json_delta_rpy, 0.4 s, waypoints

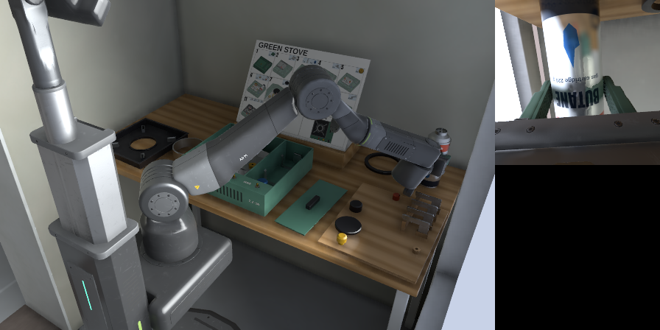R 695 -519 106, 96 -12 -24, 12 99 1, 65. Base. Camera -581 -654 829, 71 45 -55, 53 -85 -1

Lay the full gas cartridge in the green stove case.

{"arm": {"position": {"x": -21.2, "y": 33.9, "z": 60.0}, "rotation": {"roll": -12.6, "pitch": 4.7, "yaw": 6.5}, "grip": 0.50}, "base": {"forward": -0.3, "left": 0.2, "turn_left": 0.0}}
